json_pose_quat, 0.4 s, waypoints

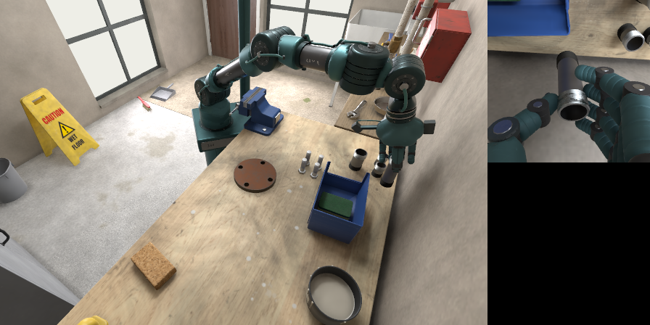R 694 410 174, 19 26 -95, -78 63 2, 24, tips 0 -20 143, 35 14 144, 12 24 147, -12 21 146, -35 15 145. Camera 1040 -107 650, -68 17 -71, 25 97 -1
{"arm": {"position": [0.694, 0.410, 0.174], "rotation": [0.142, -0.425, 0.890, 0.078], "gripper": 0.024, "thumb": [0.000, -0.020, 0.143], "index": [0.035, 0.014, 0.144], "middle": [0.012, 0.024, 0.147], "ring": [-0.012, 0.021, 0.146], "little": [-0.035, 0.015, 0.145]}}

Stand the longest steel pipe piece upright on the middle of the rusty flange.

{"arm": {"position": [0.681, 0.387, 0.212], "rotation": [0.140, -0.420, 0.893, 0.086], "gripper": 0.008, "thumb": [0.000, -0.005, 0.137], "index": [0.035, 0.012, 0.144], "middle": [0.012, 0.009, 0.143], "ring": [-0.012, 0.010, 0.144], "little": [-0.035, 0.012, 0.144]}}
